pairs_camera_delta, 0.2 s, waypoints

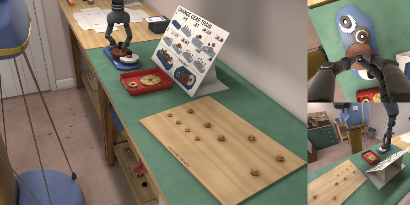R -172 -292 1606, -2 84 55, 100 -3 8, 16, tips 0 -19 176, 15 20 177, -15 19 177. Base. Camera 1571, 1 -84 -54

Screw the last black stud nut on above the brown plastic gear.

position x=+0 y=-1 z=-1 rotation rx=+0.0 ry=+0.1 rz=+0.0 grip=-15 thumb thumb_x=+0 thumb_y=+11 thumb_z=-4 index index_x=+0 index_y=-9 index_z=-3 middle middle_x=+0 middle_y=-8 middle_z=-3 | base forward=+0 left=+0 turn_left=+0.0
